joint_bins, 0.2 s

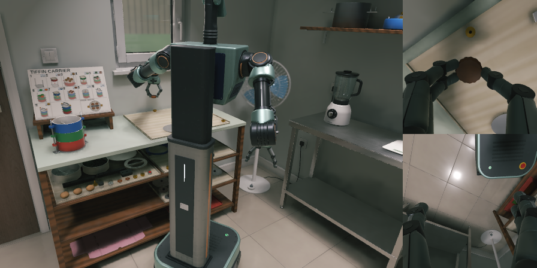R joints -50 17 139 11 -87 -77, 161 -267 794, 0 0 -100, 0 100 0, 126, tips 0 -75 146, 12 74 147, -12 74 147. L joints 19 59 75 51 -96 103, 468 634 957, 7 10 -99, 45 -89 -6, 31, tips 0 25 145, 12 -24 147, -12 -24 146. Torso joints 742. Base. Camera -1127 -558 1465, 83 41 -38, 46 -89 3

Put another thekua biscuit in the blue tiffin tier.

128 128 128 128 128 128 255 128 128 128 128 128 128 128 128 128 133 133 150 137 111 123 34 128 128 128 128 128 128 128 128 128 128 128 128 128
